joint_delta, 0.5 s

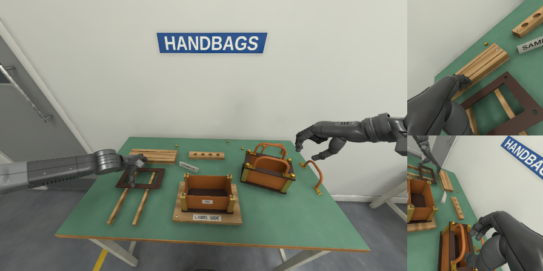R joints 136 84 -119 114 113 -56 -18, 418 -311 1102, 13 12 -98, 70 69 18, 31, tips 15 23 125, 24 70 126, 6 69 125, -10 40 66, -21 39 59. L joints 99 65 -122 108 47 -42 66, 491 330 864, 0 0 -100, -100 -1 0, 96, tips 15 24 116, 21 -117 117, 4 -117 118, -12 -118 114, -28 -115 94. Torso joints 302. Base. Camera 95 4 1407, 79 4 -61, 4 -100 0

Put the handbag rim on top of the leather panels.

Rt500500500i499500500m500500500l500500500 L431481508466433535551500t500500500i500500500m500500500r500500500l500500500 B500500500
